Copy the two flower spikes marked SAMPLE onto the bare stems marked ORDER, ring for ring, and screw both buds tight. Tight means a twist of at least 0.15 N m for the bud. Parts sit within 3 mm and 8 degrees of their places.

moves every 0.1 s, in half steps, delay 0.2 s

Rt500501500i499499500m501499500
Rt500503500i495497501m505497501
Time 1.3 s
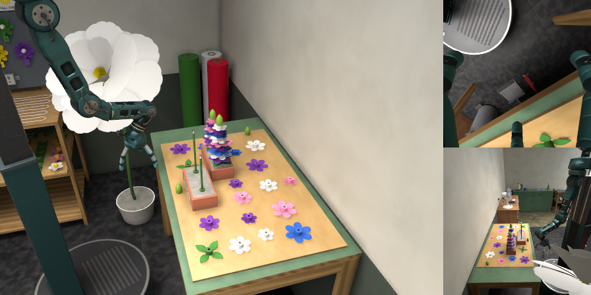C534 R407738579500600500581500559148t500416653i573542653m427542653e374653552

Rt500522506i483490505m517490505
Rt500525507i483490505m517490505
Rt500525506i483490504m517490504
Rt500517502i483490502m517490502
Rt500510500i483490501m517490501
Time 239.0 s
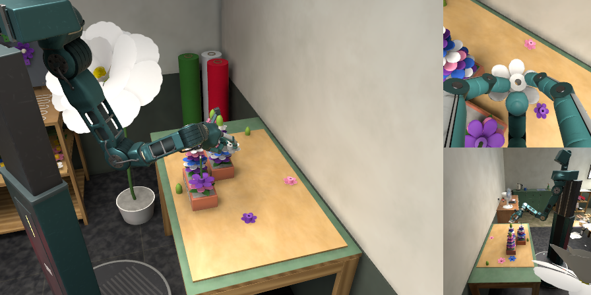C534 R501686526563568537535517408024t500481643i518510657m519489599e414675501

R401500477502524498500
R436522485502518498500
R469528492
R490520498500504500500
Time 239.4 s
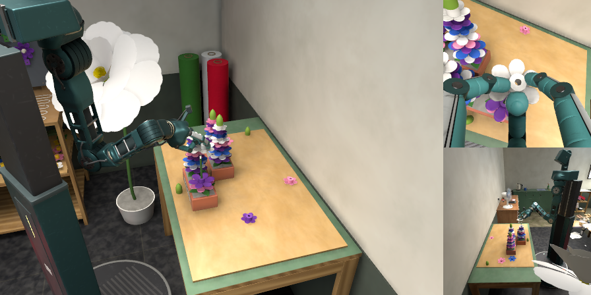C534 R480682520569567528521518404024t500481643i518510657m519489599e390680506

hold
hold
R500498500
hold
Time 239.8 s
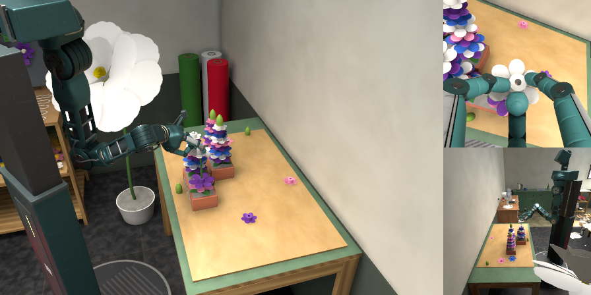C534 R476686519571566525517519403024t500481643i518510657m519489599e382680508

hold
R502504498498500502500
R504506499495500503500
R502510498495500503500
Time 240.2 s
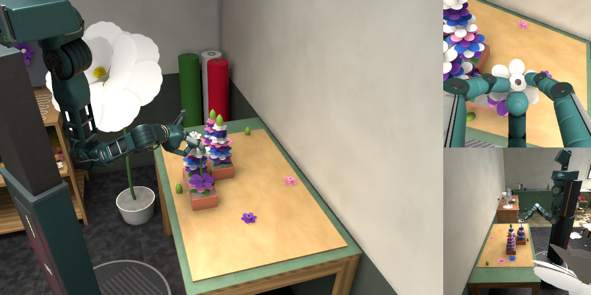C534 R476686519571566525517519403024t500481643i518510657m519489599e383680508

R500510500
R500514500
R500516500
R500512500
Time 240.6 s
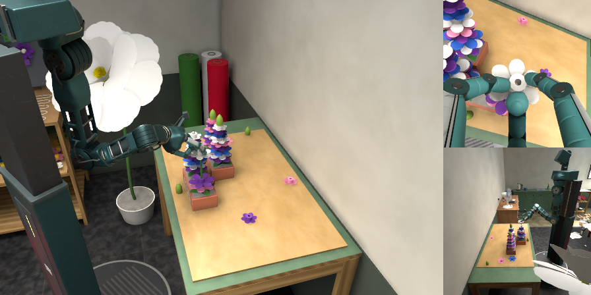C534 R477688519570568523516516403024t500481643i518510657m519489599e383680508

hold
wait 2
R500502498
R500510498
R500530500498500498500
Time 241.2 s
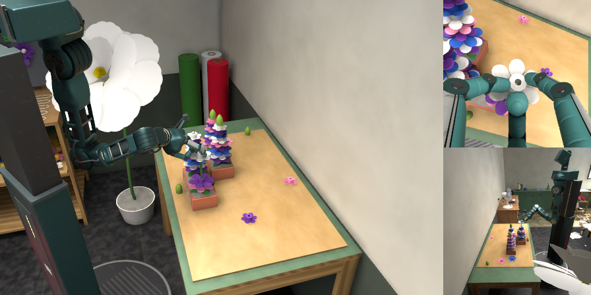C534 R477690519570568523516516403024t500481643i518510657m519489599e382680508

R500554500497500495500
R500580500495500495500
R500594500495500497500
R500586500496500497500
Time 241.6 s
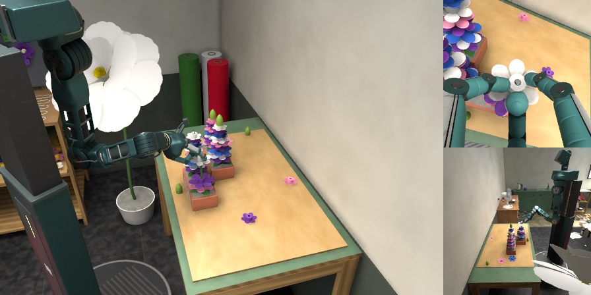C534 R477694519570567523517516403024t500481643i517510657m519489599e379679509

R500564500
R498534500
hold
hold
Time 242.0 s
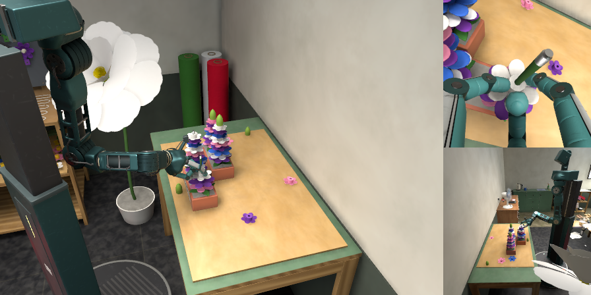C534 R477713519572566521517512402024t500481643i517510657m519489599e376679510

hold
Rt500496502i504502500
Rt500494502
Rt500494501i504502500
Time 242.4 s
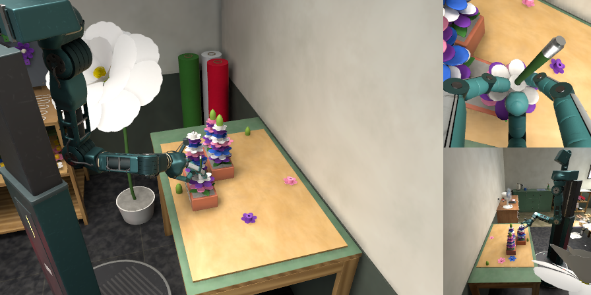C534 R477714519572566521517512402024t500481643i517510657m519489599e375679511

Rt500498500i504502499
Rt500502500i504502499
Ri504502499
Ri504502499
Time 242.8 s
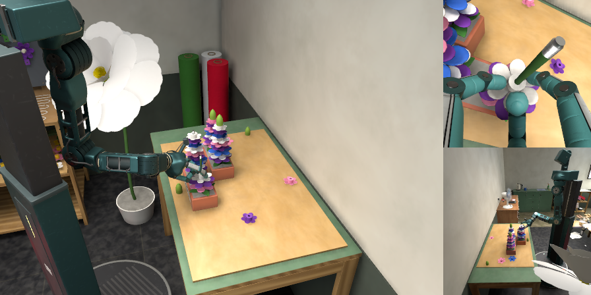C534 R477714519572566521517512402031t500475644i521512657m519489599e375679511

Rt500501500i504502499
Ri503502499
Ri501501499
Ri500500498
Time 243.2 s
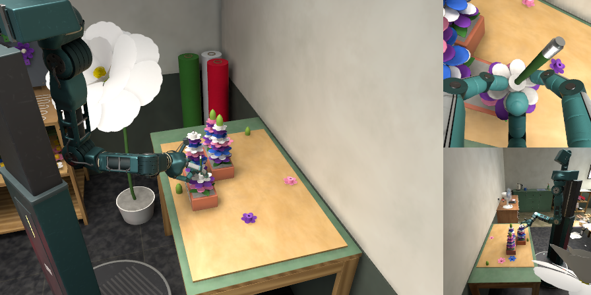C534 R477714519572566521517512402032t500478644i526515655m519489599e375679511

Ri499499498
R500498500
R492482490502500500500
R482458480
R468430475502496500500
R461408482502490500500
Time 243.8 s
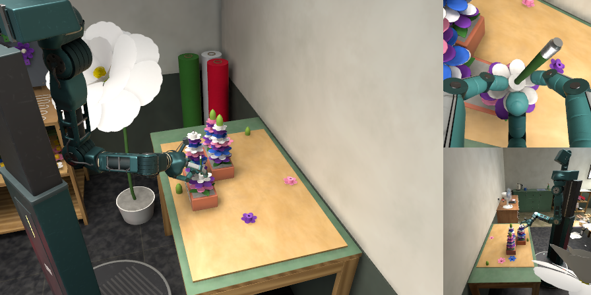C534 R476713518572566521517513402032t500478644i526515653m519489599e375679511

R461396510497480504500
R466394544491472506500
R477408579488468508500
R491424604490468508500
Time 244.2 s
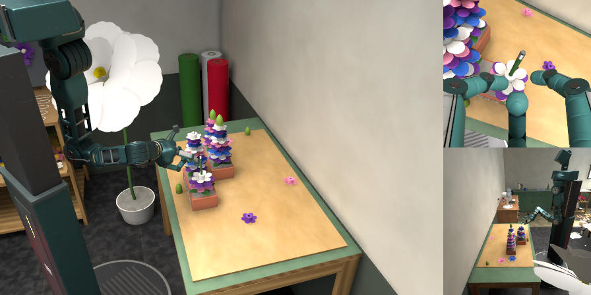C534 R469695516570566527524514404032t500478644i526515653m519489599e376679512

R498440620494470507500
R502452627497472505500
R506464630497478505500
R509472635495482505500
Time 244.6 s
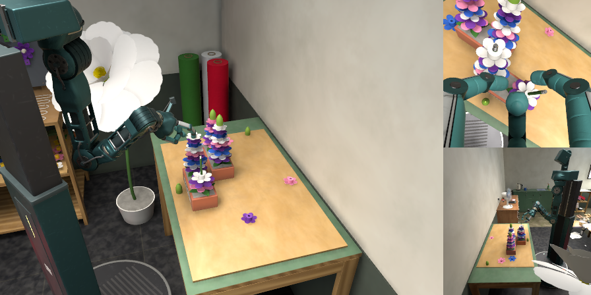C534 R465679535559572535543508410032t500478644i526515653m519489599e387680507

R510484637494486507500
R512494637494490507500
R510508637494492507500
R509520635494494507500
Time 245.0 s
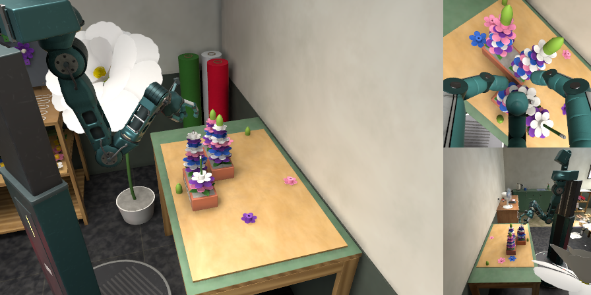C534 R467674562551576539554506416032t500478644i526515653m519489599e403678511

R510538629496496507500
R516556622496500507500
R523576607496502507500
R526592593499506506500
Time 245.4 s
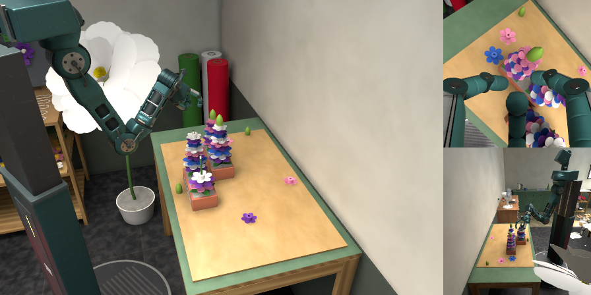C534 R468677586546581537557505418032t500478644i526515653m519489599e411675524

R524606579497508504500
R523616566496508501500
R518622549496506499500
R513628533496506497500
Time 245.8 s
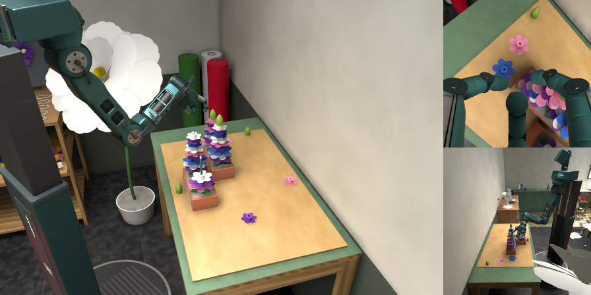C534 R473696608543584532553505416032t500478644i526515653m519489599e414672532

R508624518497506495500
R503614507495504495500
R500588498496504497500
R499560496
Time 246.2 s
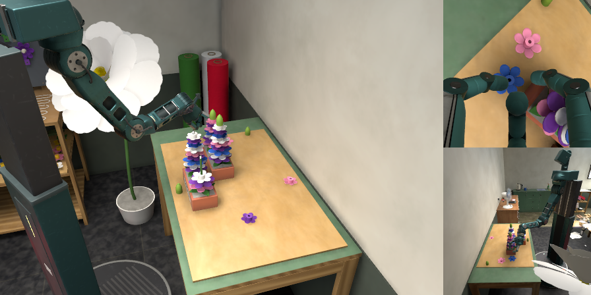C534 R477721616545585527549502413032t500478644i526515653m519489599e415670536

R499532496
hold
hold
hold
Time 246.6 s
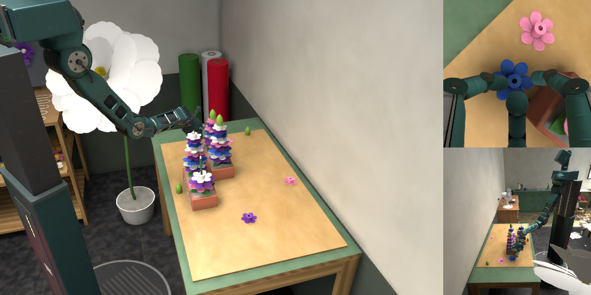C534 R477735615546585525548500412032t500478644i526515653m519489599e416669538

R500518498
R503534496
R504540499
R504536501
